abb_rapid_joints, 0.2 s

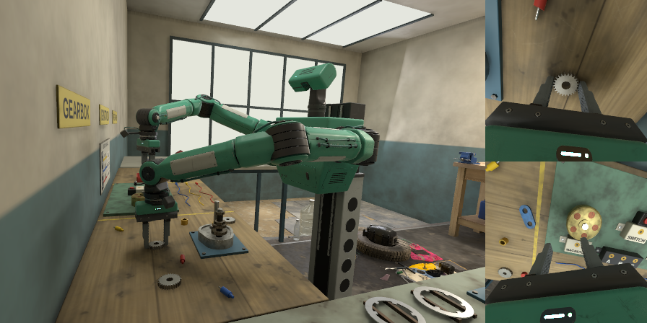R joints 117 34 -125 79 -64 77 20, 689 -268 171, 0 0 -100, 26 -97 0, 50. L joints 93 15 -111 62 -77 74 -47, 731 93 15, -1 0 -100, 100 -4 -1, 44. Torso joints 553. Base. Camera 900 876 360, -49 -86 -12, -87 49 5
T_ROB_R: MoveAbsJ [117.1,34.3,-124.9,79.4,-64.2,76.9,20.3], vmax, fine, tool0;
T_ROB_R: g_MoveTo 50.3;
T_ROB_L: MoveAbsJ [93.0,14.6,-110.9,61.9,-77.4,73.7,-47.3], vmax, fine, tool0;
T_ROB_L: g_MoveTo 44.3;
Set_torso [553.2];
Set_base [0.0,0.0,0.0];

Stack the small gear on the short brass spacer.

T_ROB_R: MoveAbsJ [117.2,34.3,-124.9,79.5,-64.2,76.8,20.3], vmax, fine, tool0;
T_ROB_L: MoveAbsJ [94.2,14.9,-110.4,62.6,-77.0,74.8,-47.1], vmax, fine, tool0;
T_ROB_L: g_MoveTo 34.4;
